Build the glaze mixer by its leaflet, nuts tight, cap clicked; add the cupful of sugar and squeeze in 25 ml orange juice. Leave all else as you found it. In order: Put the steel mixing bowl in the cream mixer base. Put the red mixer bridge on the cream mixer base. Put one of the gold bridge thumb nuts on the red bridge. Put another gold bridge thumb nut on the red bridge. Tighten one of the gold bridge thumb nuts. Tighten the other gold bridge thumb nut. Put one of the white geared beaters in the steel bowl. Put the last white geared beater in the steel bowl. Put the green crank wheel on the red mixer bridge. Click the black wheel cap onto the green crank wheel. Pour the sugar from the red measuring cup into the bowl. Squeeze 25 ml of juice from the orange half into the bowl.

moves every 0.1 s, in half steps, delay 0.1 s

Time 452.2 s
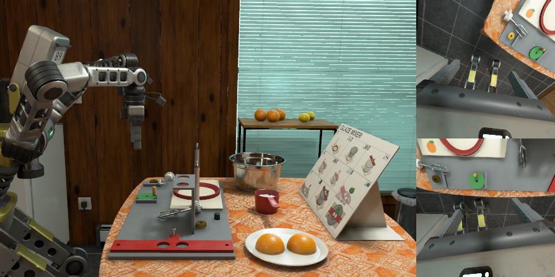C511 R439562559500600500529500404110e394509503 L418549633500600500529500404110e365508679

hold
R500496500 L500496500
R500486500e500484500 L500486500e500486500
R500470500e500468500 L500470500e500468500
R500456500e500458500 L500458500e500458500
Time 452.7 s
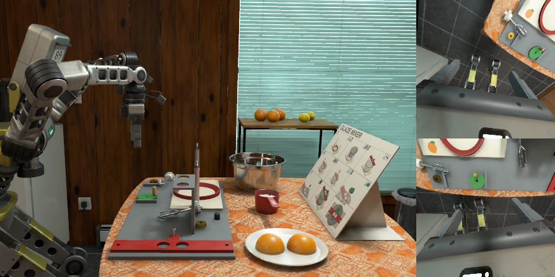C511 R439559559500600500529500404110e394508503 L418547633500600500529500404110e365507679

R500448500e498456502 L500448500e500456498
R500450500e498456502 L500448500e500456498
R500456500e500458500 L500456500e500458498
R500460500e500460500 L500462500e500460500
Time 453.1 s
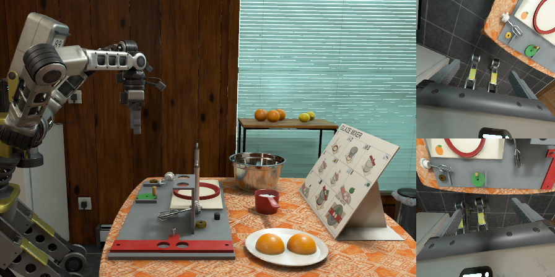C511 R439549559500600500529500404110e393498503 L418536633500600500529500404110e365498679

R500462500e500460500 L500462500e500460500
R500460500e500460500 L500458500e500460500
R500462500e502460500 L500460500e500460500
R500462500e500460500 L500462500e500460500
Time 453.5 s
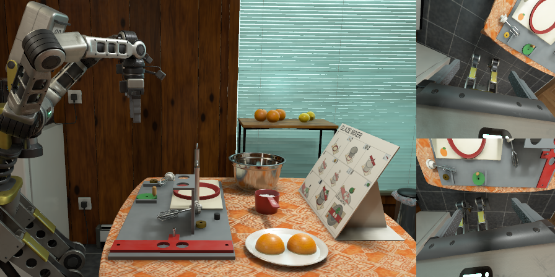C511 R439540559500600500529500404110e393489503 L418527633500600500529500404110e365489679

R500462500e500460500 L500462500e500460500
R500464500e502462498 L500464500e500462502
R500474500e504466498 L500474500e500464504
Re502480498
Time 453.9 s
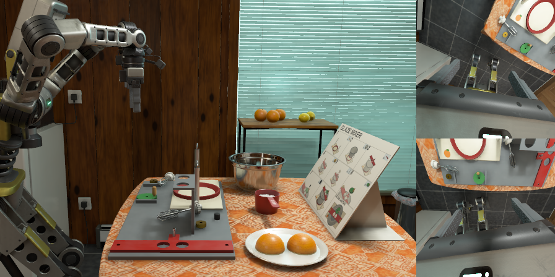C511 R439532559500600500529500404110e393481503 L418519633500600500529500404110e365480679

hold
R500500500
hold
hold
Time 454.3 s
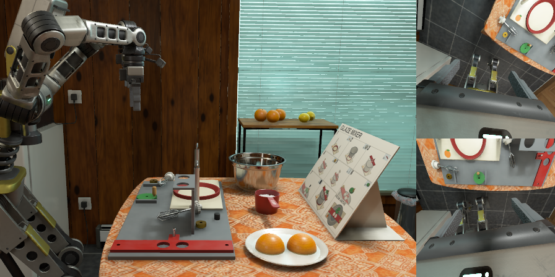C511 R439532559500600500529500404110e394478503 L418519633500600500529500404110e365478679

hold
R500498498
R499498494500502500500
R497498490502504502500
R495496484504508502500
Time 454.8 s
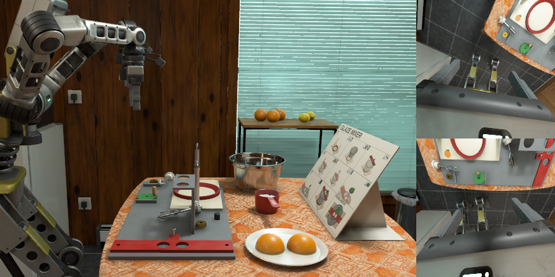C511 R439531558500600500528500404110e393478502 L418519633500600500529500404110e365478679

R492494481504510504500e482500483
R490494475506510503500e476498482
R488492473506512503500e476502476
R485492469509514505500e475508470
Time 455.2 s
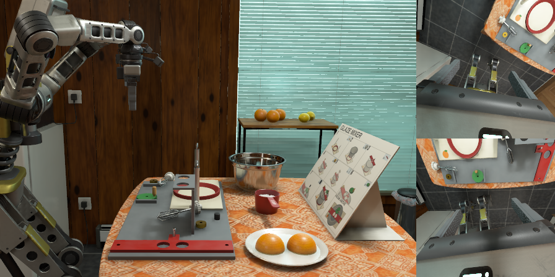C511 R437530554498600504522504402110e390479499 L418519633500600500529500404110e365478679

R483494465511516507500e471512468
R477496466513518509500e467514465
R473496466515518511500e467518463
R471496468517516513500e466522461
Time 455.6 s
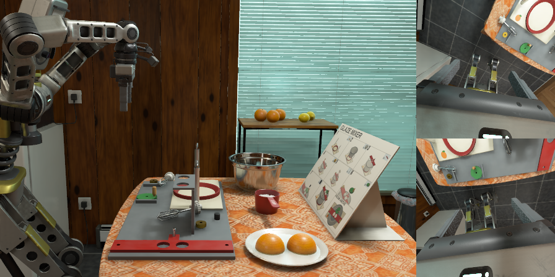C511 R434529548495599511511512401110e384481491 L418519633500600500529500404110e365478679

R469500471519516512500e466528461
R468502475521516514500e466534459
R464502479524514516500e468538461
R461502485526512518500e470544460
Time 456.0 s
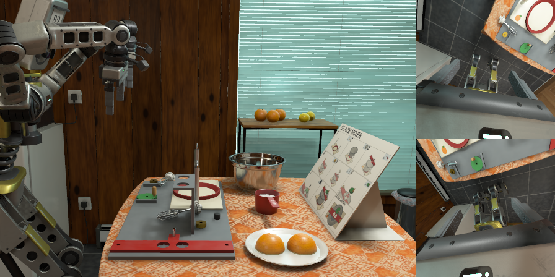C511 R427529541488595528496528404110e376488483 L418519633500600500529500404110e365478679

R459504492530510519500e475552462
R458504500530506521500e481556466
R456504506530502523500e487558471
R457502514532498523500e494562474
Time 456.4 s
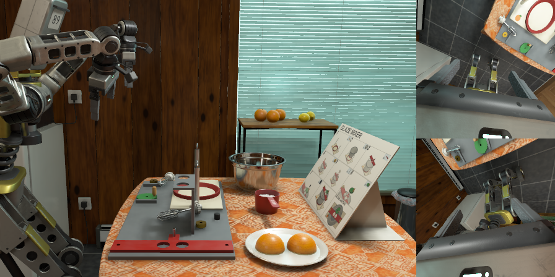C511 R419530539479586547485544412110e371499474 L418519633500600500529500404110e365478679

R455498518532492525500e502564478
R454496522532488525500e511566483
R456494526530486523500e517566488
R462494527526482520500e526566494
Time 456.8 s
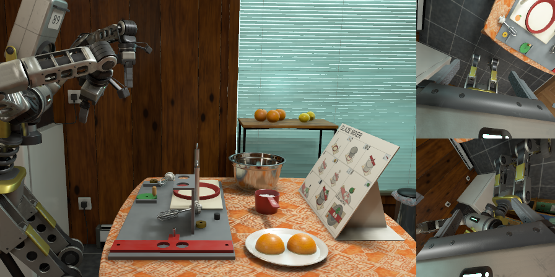C511 R408530543461565566477562425110e370512469 L418519633500600500529500404110e365478679

R470496525522480516500e534556501
R480500522517480511500e539548505
R492504521510482503500
R504510522506484497500e550538516
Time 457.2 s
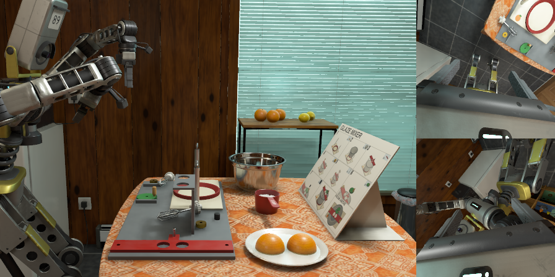C511 R402529548445548569479572434110e377525469 L418519633500600500529500404110e365478679

R516516523501486492500e550526520 Le500500502
R524522524497488486500e552516521
R531522527492488483500e553504527 Le500502500
R533522527488490481500e552494525
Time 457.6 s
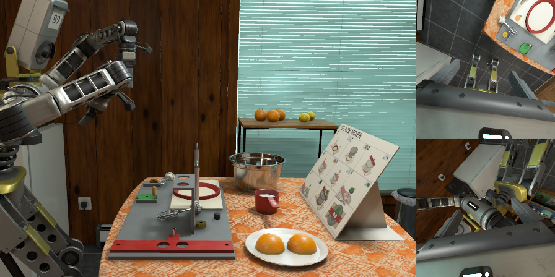C511 R404532553441550563490573433110e387531473 L418519633500600500529500404110e365478679

R534520525486492479500e545486528 Le500500500
R532518525486492479500e543480528 Le498500500
R534516525484492477500e539476529
R534514523482494476500e537470531
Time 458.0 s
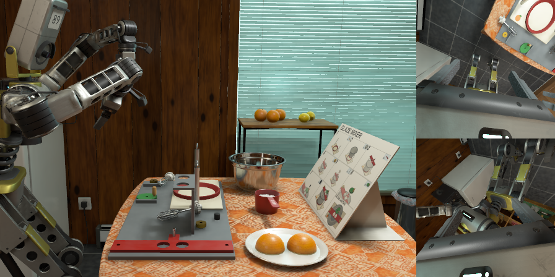C511 R411536559444564553506567426110e398528479 L418519633500600500529500404110e365478679

R534510519480494476500e531460529
R533506515480496476500e524460526
R535504511478498476500e520456526
R535502507478498476500e516454527
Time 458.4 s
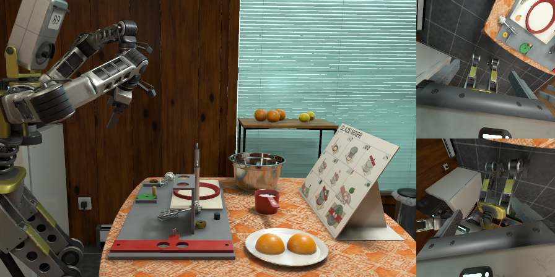C511 R419539563455580540520553418110e405521486 L418519633500600500529500404110e365478679

R535498505478498476500e510452523
R534494501480500476500e506454522
R534492497480502476500e502456520
R534490493480502478500e500458518
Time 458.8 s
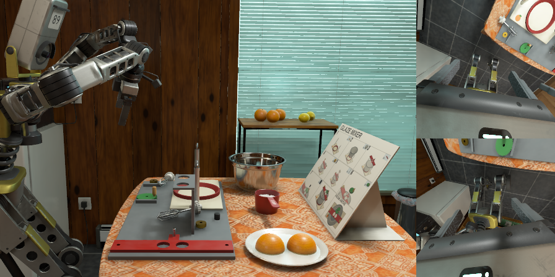C511 R426538564470592526529534411110e408511491 L418519633500600500529500404110e365478679

R531488491482502480500e495458516
R527488492484502481500e493460515
R525486490484504483500e493466513
R523484490484504483500e493470513
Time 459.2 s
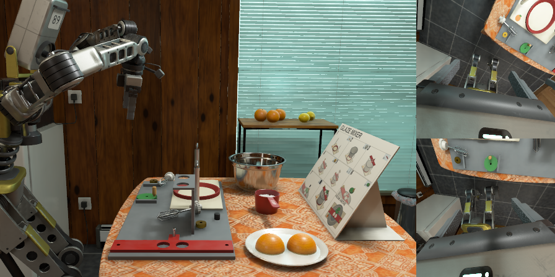C511 R433536562485598513531517407110e407502495 L418519633500600500529500404110e365478679

R519486490487504485500e493474511
R515488491491504489500e493478507
R513490491493502491500e492482505
R511492493493502493500e494486505
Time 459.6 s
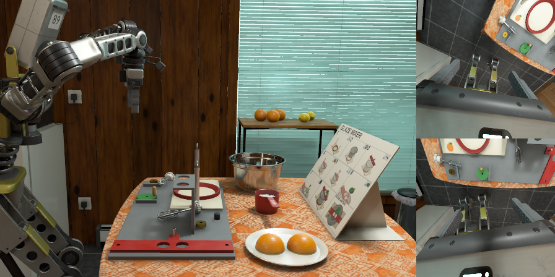C511 R437533560495600504530505405110e405496497 L418519633500600500529500404110e365478679

R508494495495502494500e496490504
R504496498
hold
hold
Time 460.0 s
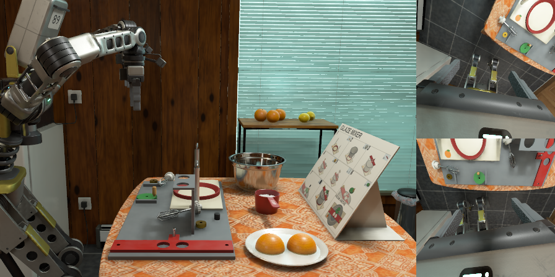C511 R439532559500600500528500404110e404494498 L418519633500600500529500404110e365478679

hold
B500500497
B500500491
B500500482
B500500473
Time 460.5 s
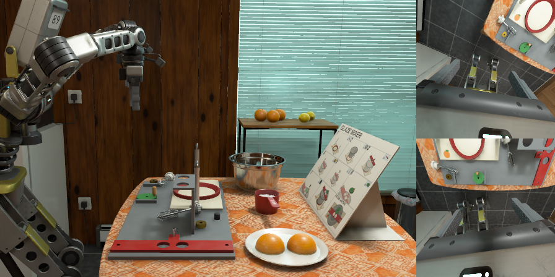C511 R438531557500600500527500404110e403494497 L419519631500600500527500404110e366478679

R500500498 L500500498 B500500464
B500500456
B500500449
L500500498 B500500442
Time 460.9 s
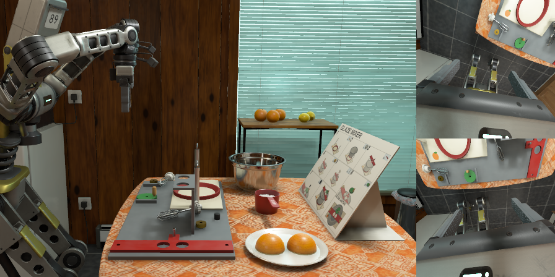C511 R434532544500600500515500401110e393494489 L423519620500600500516500401110e375478674

R498500498 B500500436
B500500431
B500500427
B500500423
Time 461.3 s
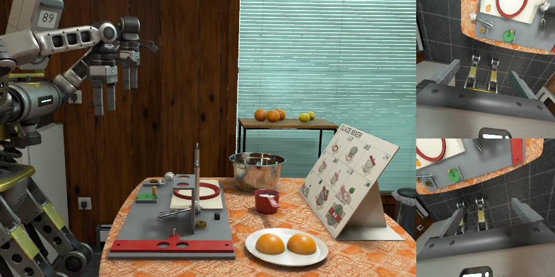C511 R423532524500600501496501400110e373494478 L427519600500600500496500400110e390478664

B500500420
L500500498 B500500418
B500500417
L500500500 B500500417
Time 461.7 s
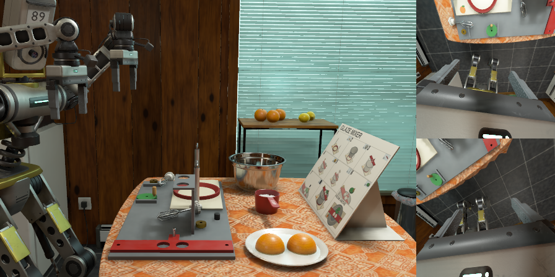C511 R404532503500600501472501404110e345494471 L427519576500600500472500404110e406478646

B500500419
B500500421
B500500424
B500500427
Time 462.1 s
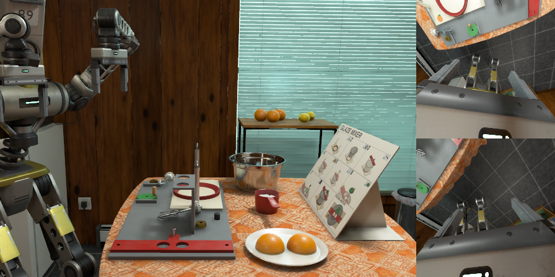C511 R384532488500600500452501412110e316494470 L421519555500600500453500412110e417478625

B500500432
B500500438
B500500445
B500500451
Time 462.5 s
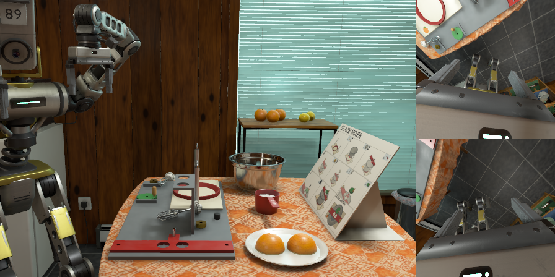C511 R359532478501600500433501425110e291494474 L411519534500600500434500425110e423478606

R502500500 B500500458
L502500502 B500500467
B500500476
B500500484
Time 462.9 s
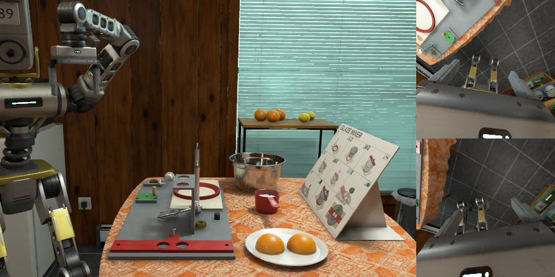C511 R346532475501600500425501434110e277494480 L404519525500600500426500433110e424478594

R502500502 B500500492
B507500498
R502500500 B521500501
B537500500
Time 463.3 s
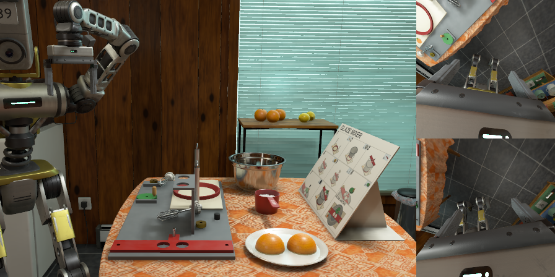C511 R345531474501600500424500435110e274494481 L404518522500600500424500435110e425478590

B548500500
B550500500
B543500500
B529500499
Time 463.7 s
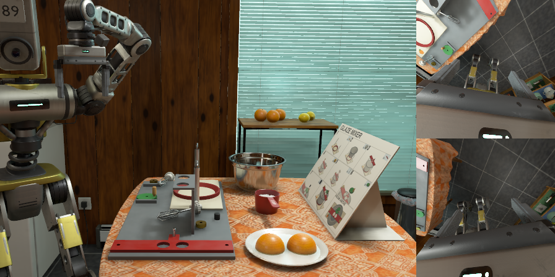C511 R358532458500600500424500435110e286494467 L417519507500600500424500435110e437478576

B512500500
B501500505
B498500515
B499500526
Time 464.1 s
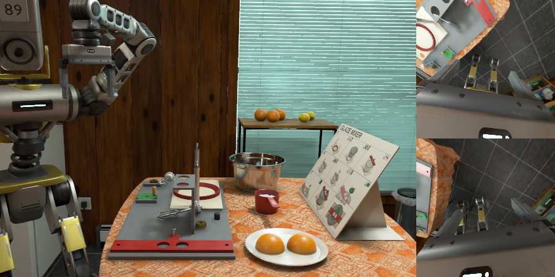C511 R362531454500600500424501435110e292494461 L421519504500600500425500434110e442478571

L504502500 B500500536
R502500502 L502500502 B500500545
B500500553
B500500561
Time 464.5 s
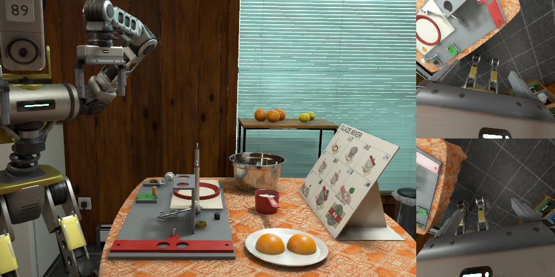C511 R376532458500600500432500426110e303494456 L428519513500600500433500426110e441478581

R502500500 B501500567
R502500500500498500500 L500500502 B501500573
B500500577
B500500579
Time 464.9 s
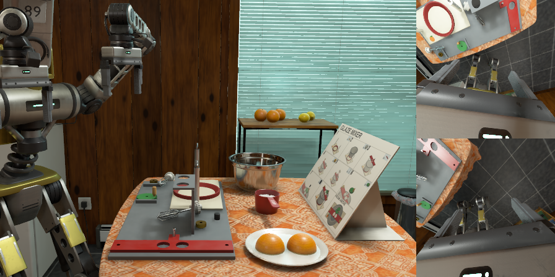C511 R399532466500600501450501413110e327494450 L438519532500600500450500414110e437478600

B500500580
B500500580
B500500578
B500500575
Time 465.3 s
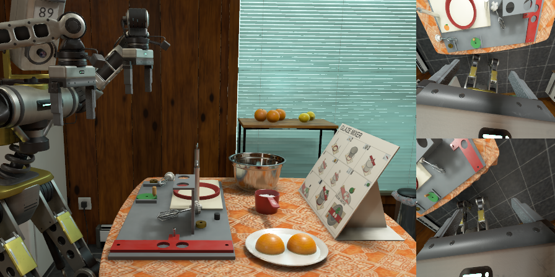C511 R422532483500600500472500404110e356494450 L444519556500600500472500404110e427478622

L500500500 B500500571
B500500565
B500500557
B500500549
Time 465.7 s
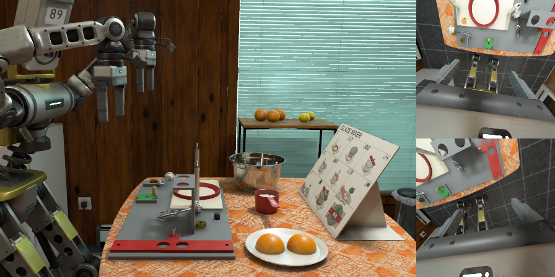C511 R438532500500600500493500400110e381494455 L445519577500600500492500400110e414478638

L500500498 B500500540
R500500498 B500500531
B500500521
R498500498500502500500 B500500510
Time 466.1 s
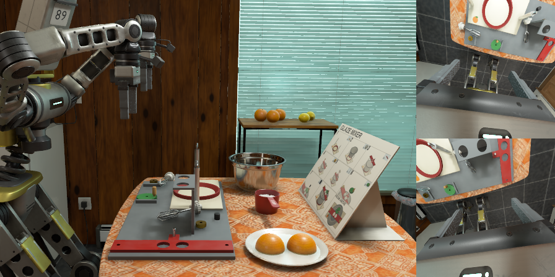C511 R445532511500600500504500400110e395494460 L443519588500600500504500400110e405478646

R498500498 L500500498 B506500502
B520500499
B535500500
B546500500
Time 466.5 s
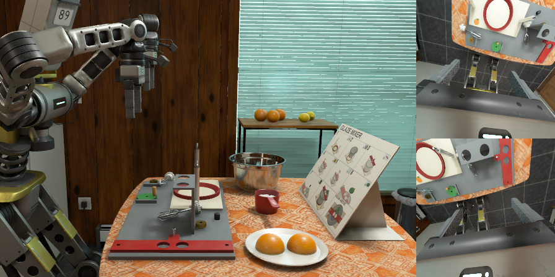C511 R450531512500600500504500400110e400494461 L448518588501600500504500400110e407478647

B548500500
B541500500
B526500500
hold
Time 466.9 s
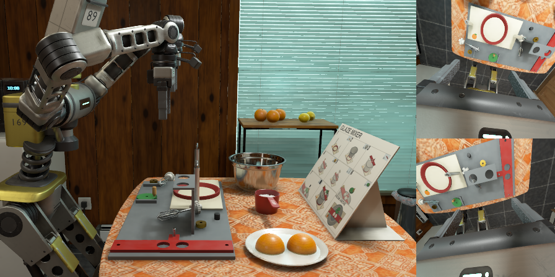C511 R468532513500600500504500400110e419494462 L466519589500600500505500400110e426478648

hold
hold
hold
hold
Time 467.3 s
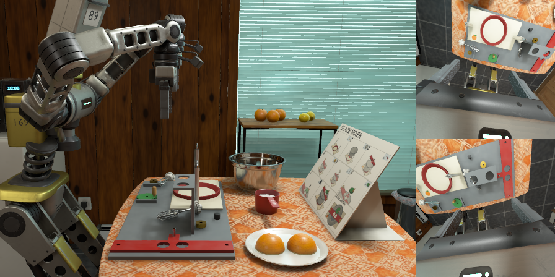C511 R470531513500600500504500400110e422494462 L468519589500600500504500400110e428478648

hold
L515518513498492496460
L532540525495482494460
L552562542493470493460
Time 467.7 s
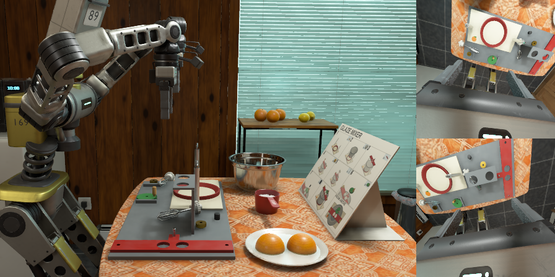C511 R470531513500600500504500400110e422494462 L470521591502600499509499400084e428478649

L563576551493462489476
L569586556491460487500e504532544
L571588556489460487500
L571586556487460487500
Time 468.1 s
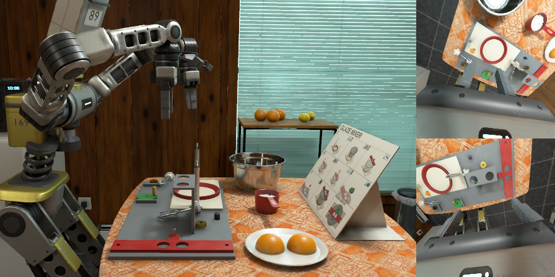C511 R470532513500600500504500400110e422494462 L482536600509599495532492405046e430485658

L571586558485458489500
L573586558485458489500
L573586558485460489500e512544523
L571586556483460489500e512544519
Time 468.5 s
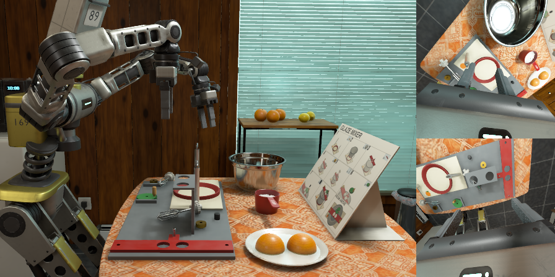C511 R470531513500600500504500400110e422494462 L500557614521597489560478423046e432495665

L571584556481460490500e514548517
L567578552483464491500
L560568547485468493500
L545552536487476493500
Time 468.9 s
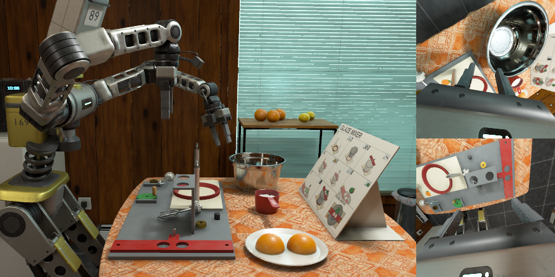C511 R470531513500600500504500400110e422494462 L514575626530594484577466446046e436505668

L530534523490484495500
L517516511
hold
hold
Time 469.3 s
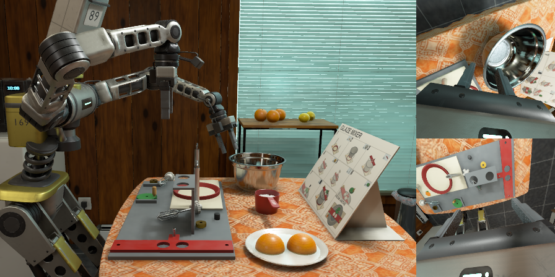C511 R470532513500600500504500400110e422494462 L520582630534592481581461457046e437512669

L500498500
L500500500500498500500
hold
L504512500
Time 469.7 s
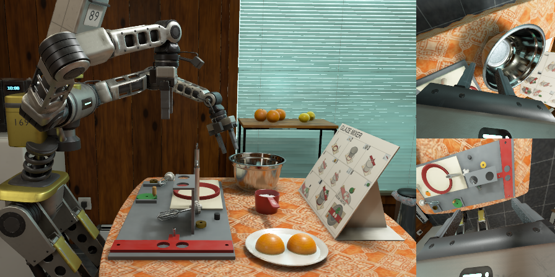C511 R470532513500600500504500400110e422494462 L520581630535592482581461457046e438512669

L514534499
L520550494
L519552492
L515542493
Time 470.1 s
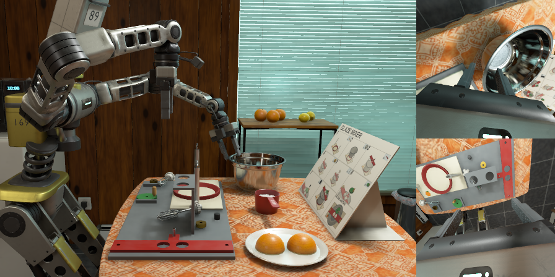C511 R470532513500600500504500400110e422494462 L523589630534592482582461457046e440515667

L512532495
L508522495
hold
hold
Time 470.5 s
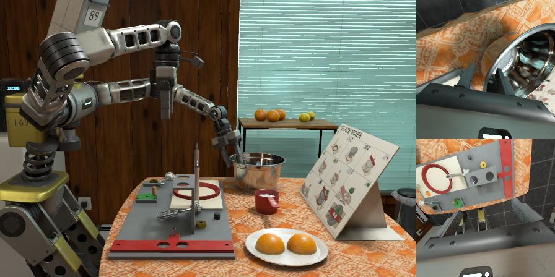C511 R470532513500600500504500400110e422494462 L525595628534592482581461457046e443520664

hold
hold
L500500500500500500495
hold
L500500500500500500495
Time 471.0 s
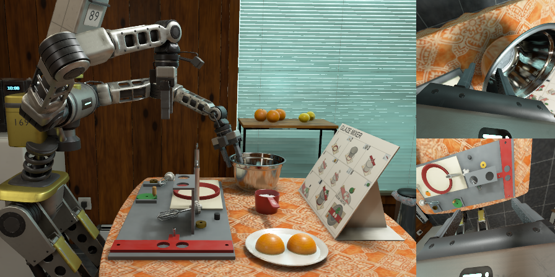C511 R470532513500600500504500400110e422494462 L525595628535592482581461457040e443520664

hold
L500500500500500500495
hold
L500500500500500500495
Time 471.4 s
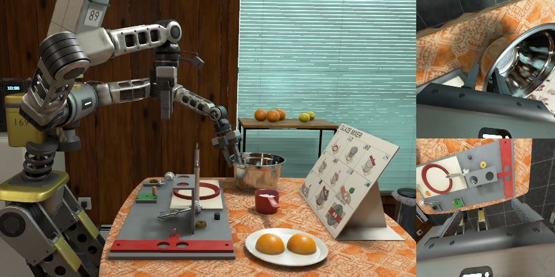C511 R470532513500600500504500400110e422494462 L525595628535592482581461457030e443520664

hold
L500500500500500500495
hold
L500500500500500500495
